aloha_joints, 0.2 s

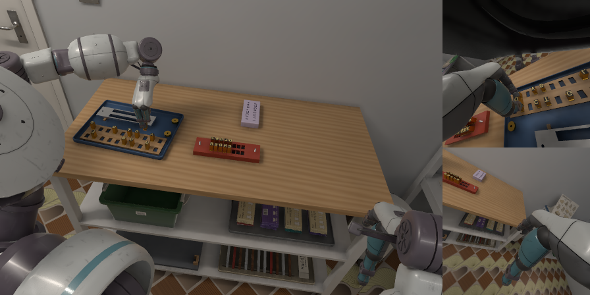R joints 15 65 63 123 81 -100 10, 469 -595 237, 0 0 -100, 100 0 0, 119, tips 21 -13 152, 30 130 154, 6 130 155. L joints 125 40 -89 83 126 -103 -106, 716 181 98, 0 -1 -100, 90 45 -1, 1, tips 21 -43 153, 25 -73 155, 8 -55 79. Torso joints 304. Base. Camera 20 -418 831, 67 27 -69, 43 -90 6
[2.184, 0.698, -1.554, 1.455, 2.194, -1.793, -1.848, 0.01, 0.021, -0.043, 0.153, 0.025, -0.073, 0.155, 0.008, -0.055, 0.079, 0.254, 1.130, 1.106, 2.146, 1.407, -1.746, 0.175, 1.00, 0.021, -0.013, 0.152, 0.030, 0.130, 0.154, 0.006, 0.130, 0.155, 0.304, 0.000, 0.000, 0.000]

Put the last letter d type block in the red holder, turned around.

[2.190, 0.699, -1.543, 1.461, 2.223, -1.643, -1.619, 0.00, 0.023, -0.059, 0.148, 0.027, -0.057, 0.149, 0.008, -0.055, 0.079, 0.255, 1.129, 1.107, 2.146, 1.407, -1.746, 0.175, 1.00, 0.021, -0.013, 0.152, 0.030, 0.130, 0.154, 0.006, 0.130, 0.155, 0.304, 0.000, 0.000, 0.000]
